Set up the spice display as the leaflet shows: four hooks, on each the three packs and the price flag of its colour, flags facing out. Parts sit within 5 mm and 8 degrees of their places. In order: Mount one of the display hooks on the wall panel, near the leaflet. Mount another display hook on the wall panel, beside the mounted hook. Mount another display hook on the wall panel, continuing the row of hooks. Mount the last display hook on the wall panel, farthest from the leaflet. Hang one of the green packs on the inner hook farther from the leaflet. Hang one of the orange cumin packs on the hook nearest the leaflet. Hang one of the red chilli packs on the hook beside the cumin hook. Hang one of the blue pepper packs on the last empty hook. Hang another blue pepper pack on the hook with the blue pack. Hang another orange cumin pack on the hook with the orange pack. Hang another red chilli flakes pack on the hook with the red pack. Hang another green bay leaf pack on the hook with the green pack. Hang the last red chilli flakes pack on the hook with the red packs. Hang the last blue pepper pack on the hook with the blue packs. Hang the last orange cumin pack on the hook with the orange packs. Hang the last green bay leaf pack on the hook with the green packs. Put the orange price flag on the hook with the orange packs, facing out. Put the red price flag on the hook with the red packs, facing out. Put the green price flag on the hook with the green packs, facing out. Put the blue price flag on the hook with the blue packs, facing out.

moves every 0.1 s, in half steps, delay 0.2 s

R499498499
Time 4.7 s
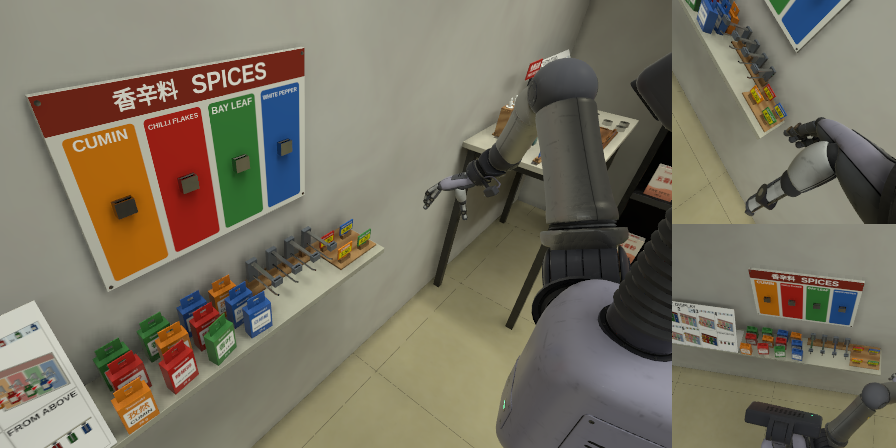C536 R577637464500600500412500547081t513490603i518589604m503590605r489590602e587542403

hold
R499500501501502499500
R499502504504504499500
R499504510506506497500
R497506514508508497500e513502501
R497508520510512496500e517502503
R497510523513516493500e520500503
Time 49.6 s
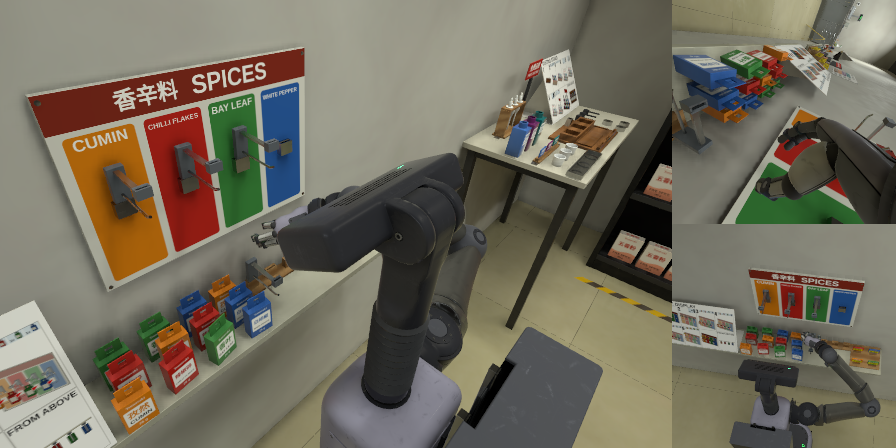C536 R471632423437551559431501427052t513507605i520571605m505571605r491534555e579635427

R472612523501500501500
R471584522
R478550515
hold
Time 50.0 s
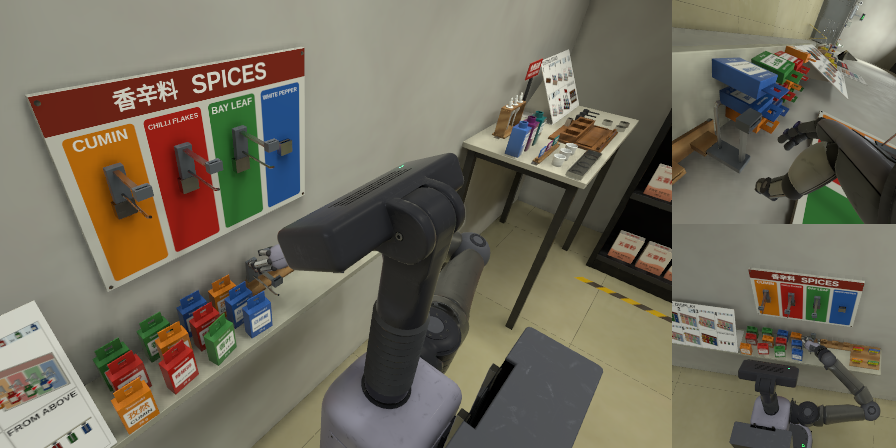C536 R467652427437550559431500427052t513507605i520571605m505571605r491534555e582640425

hold
hold
hold
R487510512t500504500i500495500m500496500e490510507
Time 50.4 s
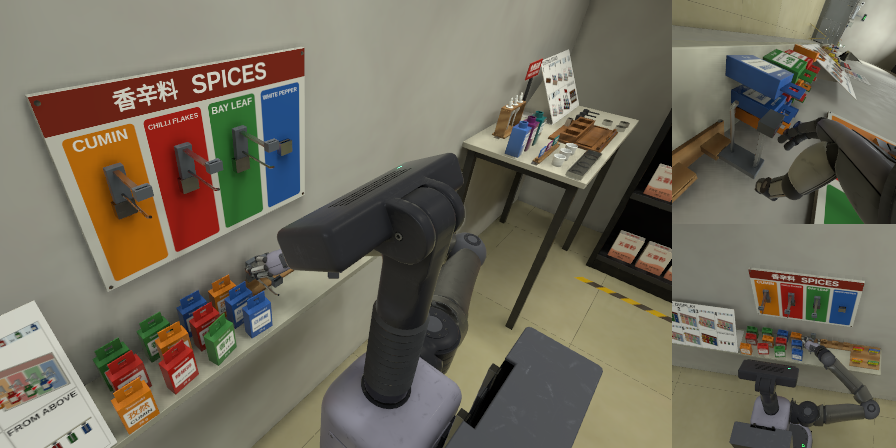C536 R465657429437549560432500427052t513507605i520571605m505571605r491534555e580641426

R475520523m500495500e478512512
R465528533t500505500i500495500m500495500
R462528533t500504500i500495500m500495500
R466524529500498500500t500504500i500495500m500495500
R474518522t500504500i500495500m501495500
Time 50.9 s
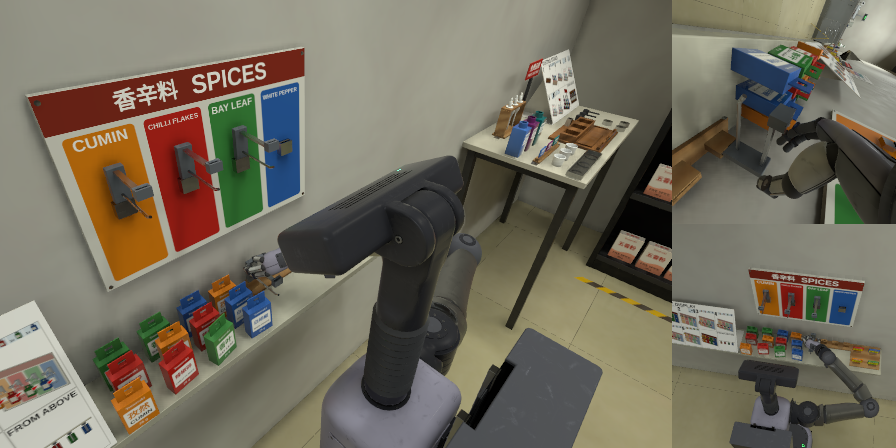C536 R462659432437550559432500427043t513511605i520566605m505567605r491534555e578642428

R484512512t500504500i500495500m501495500
Rt499504500i500496500m500495500
Rt499505500i500496500m500495500
Rt500505500i500496500m500495500
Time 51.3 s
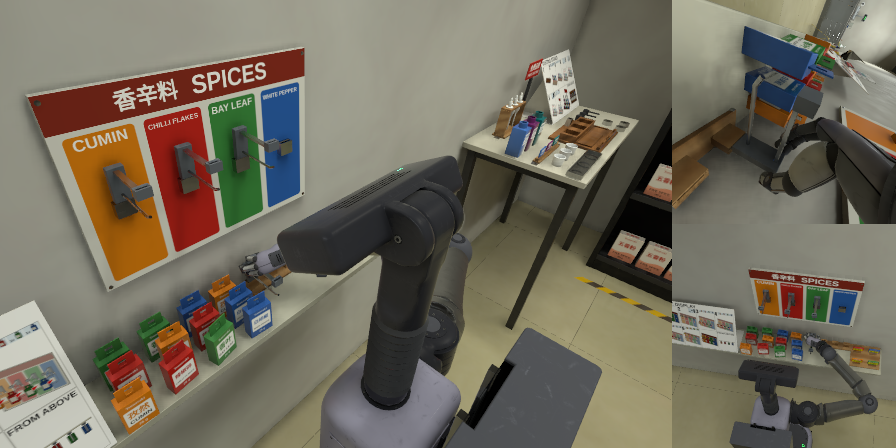C536 R457663436436550559432500427033t513515605i520560605m506561605r491534555e574643430

Rt500505500i500495500m500495500
Rt500505499i500499500m500498499
Rt501512497i499496499m500495498r500500498
Rt502520494i499492497m499492496
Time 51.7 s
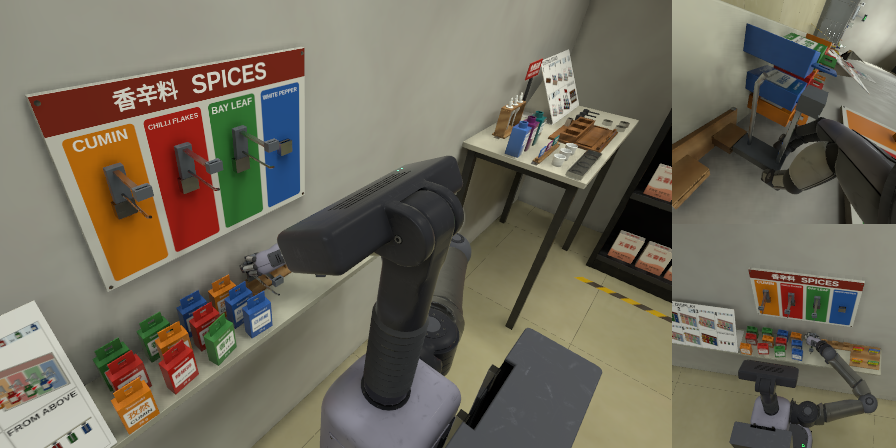C536 R457663436436550559432500426025t512519605i520557606m506556606r491534555e573643430

Rt502520494i499491497m499491496r500500497
R499498499t502520494i499489497m499489496
Rr500500498
R497498500t502520494r500500498
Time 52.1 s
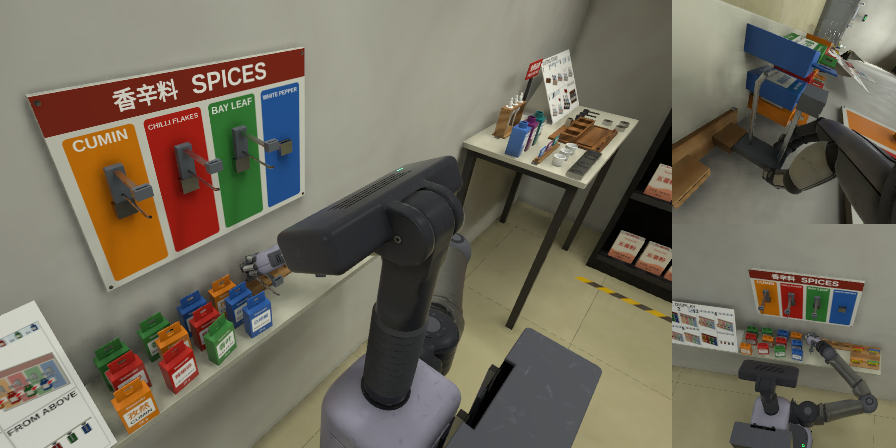C536 R457663436436550559432500427023t513521604i520556605m505556605r492534552e574643430

Rr500500498
hold
Rr500501498
hold
hold
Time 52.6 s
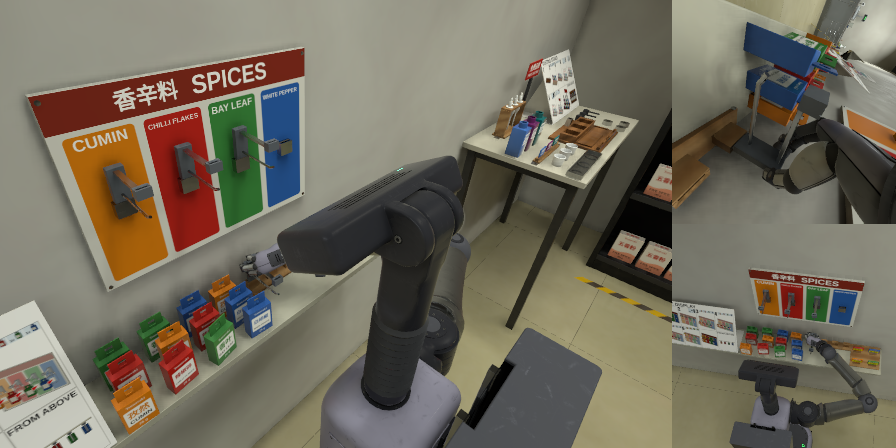C536 R457663436436550559432500426023t513521605i520556605m505556605r492534550e573643430

R500474497r500501498
R502446496
R509412489
R518388484e504478499
R529370476e507474496
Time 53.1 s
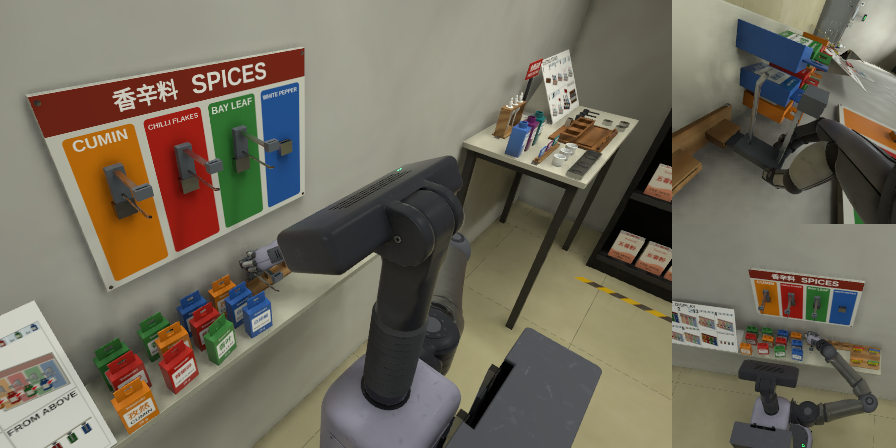C536 R457658436436550559432500427023t513520605i520556605m505556605r491535547e573642430

R541360473499500499500e507474496
R550356478
R557354488
R561356504
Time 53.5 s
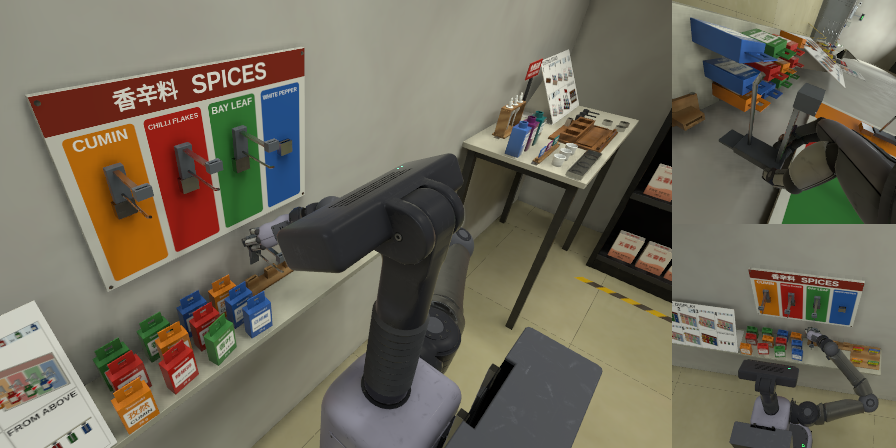C536 R462639433437550559432500427023t513520605i520556605m505556605r491535547e574638429

R565358516
R568360526
R568362532
R564362539499500499500e472462505
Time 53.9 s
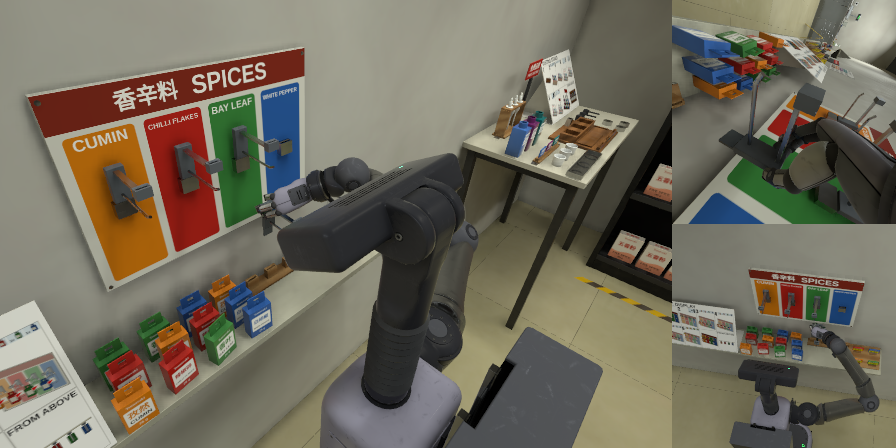C536 R471616434437551559432500427023t513520605i520556605m505556605r491535547e575634429

R555360544e454454507
R541360555e436442508
R523362563
R506368571
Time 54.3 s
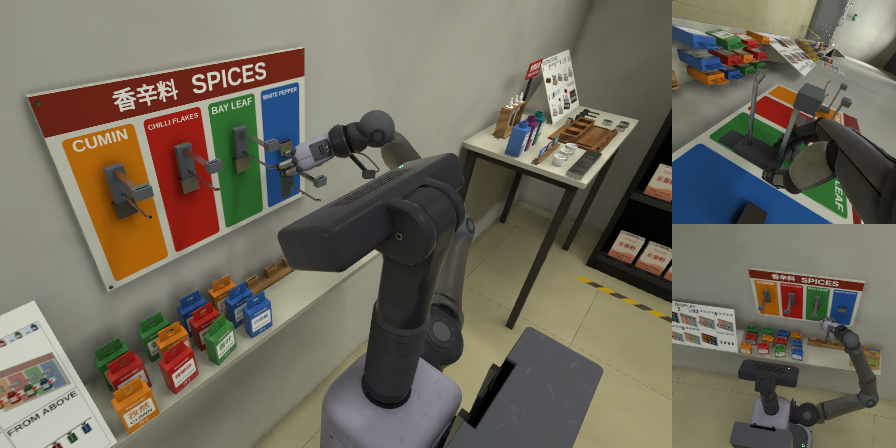C536 R481595441437551558432500427023t513520605i520556605m505556605r491535547e571628429

R492380573
R476408569
R467440558500502500500
R470468539
